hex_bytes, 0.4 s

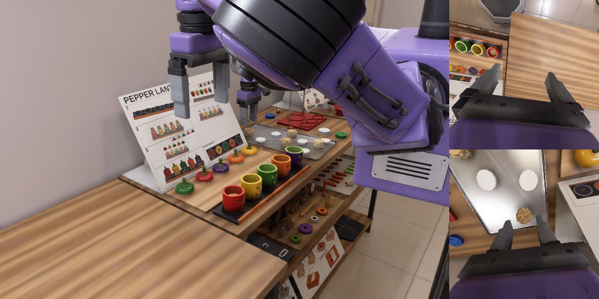R 85 473 1298, 0 100 0, -63 0 -78, 50. L -43 188 611, 0 100 0, -62 0 -78, 94. Base. Camera 1341, -1 42 91, 100 2 0

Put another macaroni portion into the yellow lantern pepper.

7F97F390B800800800792800800800800800800000800800800
